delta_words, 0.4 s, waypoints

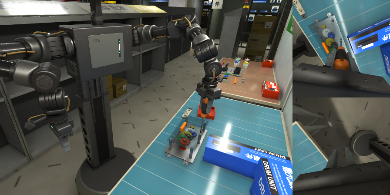R -307 480 522, 0 100 0, -70 0 72, 24. L 296 430 745, 1 100 1, 43 0 -90, 32. Base. Camera 661, 1 45 89, 100 -2 0

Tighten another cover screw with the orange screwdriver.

R right 1 L up 4 away 1 ccw 35 close 31
